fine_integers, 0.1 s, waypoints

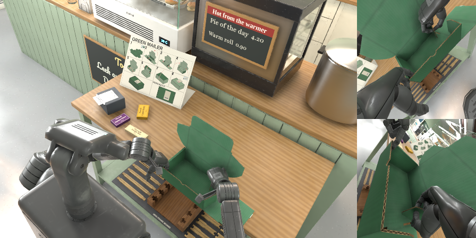R 530 -93 844, 32 4 -95, 54 81 22, 0, tips 16 35 107, 20 48 108, 7 45 62, -10 43 56, -22 42 50. L 389 114 872, -17 11 -98, -96 20 19, 52, tips 18 -6 125, 18 -101 125, 6 -45 68, -9 -38 58, -21 -40 55. Base. Camera -140 -371 1896, 58 42 -70, 62 -78 5
53037,-9292,84354,8626,27069,1979,0,1610,3452,10702,1963,4800,10799,690,4539,6222,-991,4318,5594,-2197,4157,5044,38944,11440,87186,19184,-23867,-2942,5229,1842,-567,12544,1804,-10129,12460,619,-4463,6755,-876,-3765,5784,-2137,-3963,5476,0,0,0

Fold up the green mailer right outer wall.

52974,-9370,84350,8716,26982,2042,25,1955,4802,9636,2406,3108,9276,686,4515,6268,-1003,4337,5589,-2168,4160,5046,38944,11440,88686,19180,-23869,-2939,4840,1542,-567,12444,1505,-9129,12560,619,-4363,7455,-976,-4065,6584,-2137,-3863,5976,59,6,1
